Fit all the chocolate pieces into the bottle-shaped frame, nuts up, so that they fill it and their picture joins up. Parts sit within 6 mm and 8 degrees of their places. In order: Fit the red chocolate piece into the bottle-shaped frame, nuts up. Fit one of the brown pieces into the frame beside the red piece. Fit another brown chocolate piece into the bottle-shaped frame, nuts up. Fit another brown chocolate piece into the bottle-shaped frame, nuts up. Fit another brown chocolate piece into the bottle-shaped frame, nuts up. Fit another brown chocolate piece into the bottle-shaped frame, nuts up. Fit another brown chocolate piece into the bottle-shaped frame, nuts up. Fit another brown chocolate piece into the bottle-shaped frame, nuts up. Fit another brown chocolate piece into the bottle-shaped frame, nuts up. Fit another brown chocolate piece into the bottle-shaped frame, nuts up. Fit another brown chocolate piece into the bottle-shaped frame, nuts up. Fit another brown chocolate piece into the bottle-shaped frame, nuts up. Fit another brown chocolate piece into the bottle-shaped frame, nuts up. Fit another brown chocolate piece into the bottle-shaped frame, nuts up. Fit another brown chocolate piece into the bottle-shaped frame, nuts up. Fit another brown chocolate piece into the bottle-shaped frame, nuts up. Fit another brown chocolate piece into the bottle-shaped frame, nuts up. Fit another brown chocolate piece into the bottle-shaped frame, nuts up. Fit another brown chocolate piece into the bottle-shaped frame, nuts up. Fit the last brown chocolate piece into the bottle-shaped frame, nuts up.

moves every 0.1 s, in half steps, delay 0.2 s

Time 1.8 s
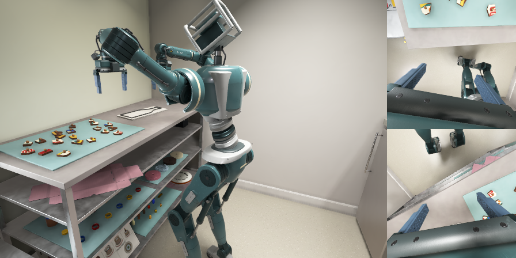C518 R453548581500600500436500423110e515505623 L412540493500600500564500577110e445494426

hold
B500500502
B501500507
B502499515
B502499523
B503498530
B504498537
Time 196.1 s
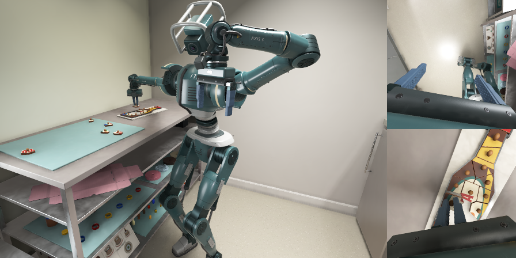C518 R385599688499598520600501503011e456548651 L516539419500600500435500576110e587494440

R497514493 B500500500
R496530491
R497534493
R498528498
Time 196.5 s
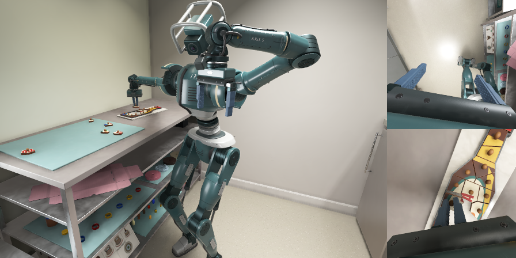C518 R384602687499598520600501503011e456549651 L516540418500600500434500576110e587494440

R498520500
R500512500
hold
R500502500
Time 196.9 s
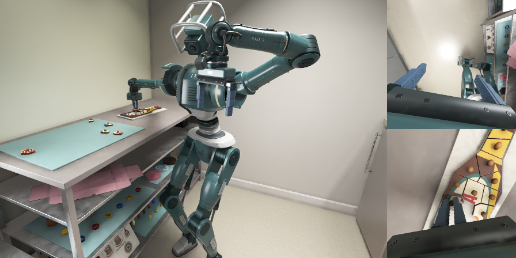C518 R384607686499598520600500503011e455550651 L516540418500600500434500576110e587494440

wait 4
R500500500
R502502500
R502504500
R500506500
R500508500
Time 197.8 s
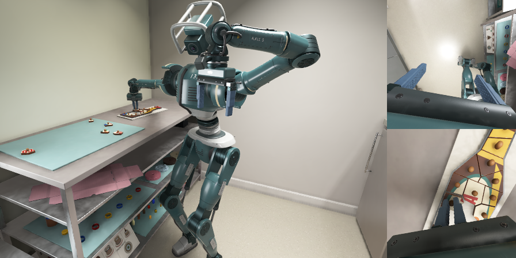C518 R384607687499598520600501503011e456550651 L516540418500600500434500576110e587494440

R500510502
R500508502
R500506502
R500504502502500500500
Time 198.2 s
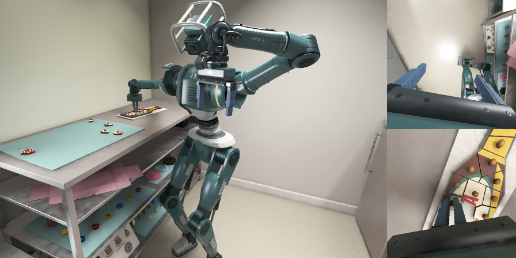C518 R384609687499598520600500503011e455551650 L516540418500600500434500576110e587494440

R500504500
R500502500
hold
hold
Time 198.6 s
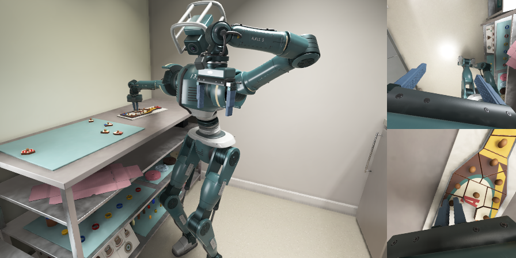C518 R384610687499598521600501503011e455551650 L516540418500600500434500576110e587494440

hold
R500498500500500500511
hold
R500500500
hold
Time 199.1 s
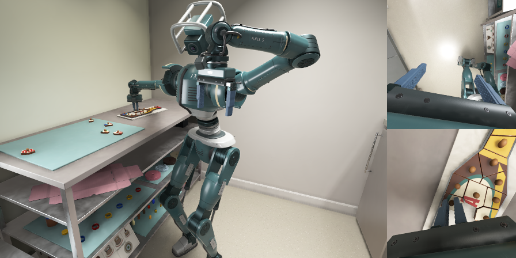C518 R384610687499598521600501503021e455551650 L516540418500600500434500576110e587494440

R500494500
R500484498
R499474494e502500500
R498470489
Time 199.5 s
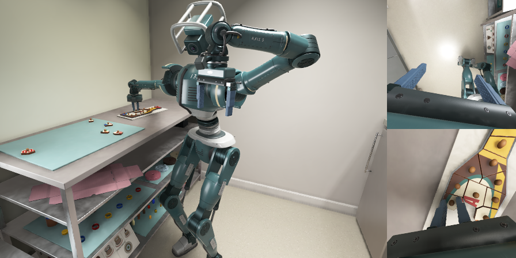C518 R384608687499598521600501503022e455550651 L516540418500600500434500576110e587494440

R497472473498502500500
R496480448496502499500
R492486425496502499500
R490492406496504499500
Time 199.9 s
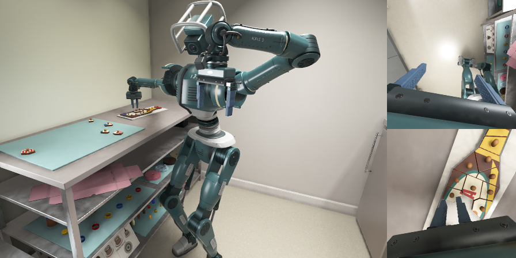C518 R383603681499598519600501503022e456550651 L516540418500600500434500576110e587494440

R490494396494504499500e496512497
R488494394494504501500e491512496
R486494393494504501500e485510495
R488496394494504499500e477506493
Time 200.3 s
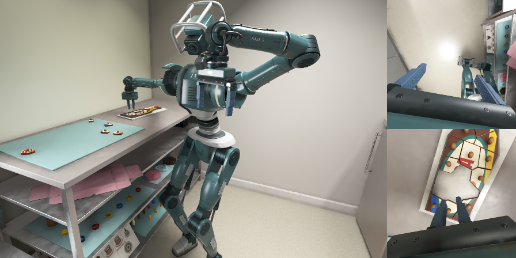C518 R381601660499599516600501500022e456551651 L516540418500600500434500576110e587494440

R488496394492502498500e471506492
R488496394492502498500e467502491
R488498394494504501500e463498491
R488500394494504501500e459494490
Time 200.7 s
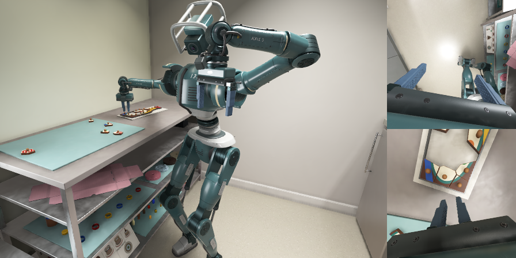C518 R378600637500599512600500498022e450552649 L516540418500600500434500576110e587494440

R488500394494504499500e454494487
R488500394494504499500e448490484
R488502394494504501500e445482481
R488504394494504501500e443478479
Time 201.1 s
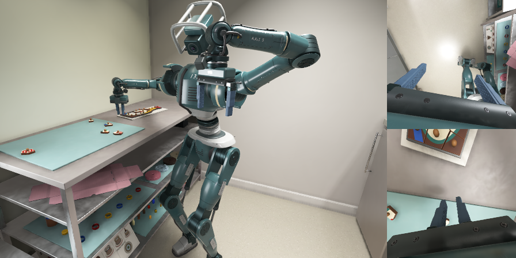C518 R375600614500600508600500495022e440550646 L516540418500600500434500576110e587494440

R488504394494502501500e436474471
R488506394494502501500
R488506394494504501500
R488506394494504501500
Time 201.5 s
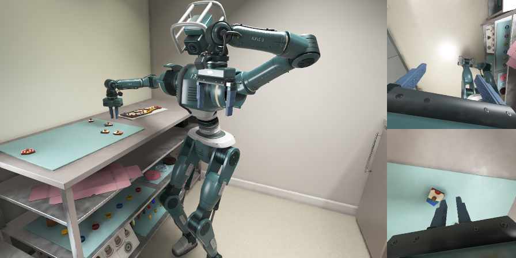C518 R372601592500600505600500492022e427544641 L516540418500600500434500576110e587494440

R489508402494504501500
R490508415494502499500
R493510433494502499500
R496512456
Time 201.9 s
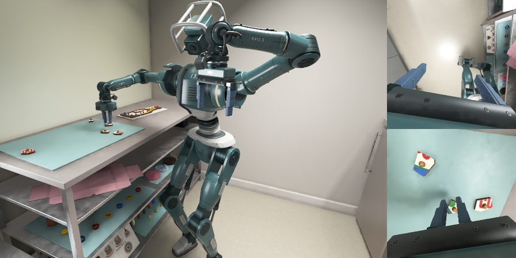C518 R370603571500600501599500490022e413535631 L516540418500600500434500576110e587494440

R498510479
R498504491
hold
hold
